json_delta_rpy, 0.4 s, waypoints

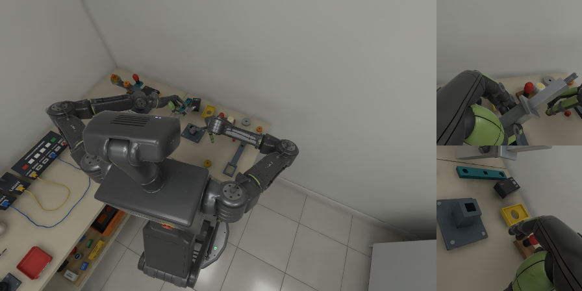R 436 -24 132, 0 0 -100, 88 47 0, 96, tips 15 -12 123, 23 106 124, 6 106 125, -10 40 66, -21 39 60. L 478 128 197, -13 -71 -69, -98 19 -1, 14, tips 16 -32 124, 23 -61 125, 6 -60 125, -10 -43 56, -22 -42 51. Base. Camera -96 -225 1017, 46 14 -88, 27 -96 -1

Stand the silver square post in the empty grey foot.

{"right": {"position": {"x": 0.0, "y": 0.1, "z": 0.0}, "thumb": {"thumb_x": -0.1, "thumb_y": 0.3, "thumb_z": 0.1}, "index": {"index_x": -0.1, "index_y": 0.1, "index_z": 0.0}, "middle": {"middle_x": -0.2, "middle_y": 0.0, "middle_z": 0.0}, "ring": {"ring_x": -0.1, "ring_y": 0.0, "ring_z": -0.2}, "little": {"little_x": 0.2, "little_y": 0.0, "little_z": 0.0}}, "left": {"position": {"x": 1.0, "y": -11.7, "z": 8.8}, "rotation": {"roll": -17.6, "pitch": 2.8, "yaw": -0.5}, "grip": 0.01, "thumb": {"thumb_x": 3.5, "thumb_y": -32.5, "thumb_z": -14.7}, "index": {"index_x": -2.0, "index_y": 17.0, "index_z": -7.0}, "middle": {"middle_x": -0.9, "middle_y": 16.6, "middle_z": -8.1}, "ring": {"ring_x": -0.1, "ring_y": -0.2, "ring_z": -0.1}, "little": {"little_x": 0.4, "little_y": 0.0, "little_z": -0.1}}, "base": {"forward": -0.2, "left": 0.0, "turn_left": 0.0}}
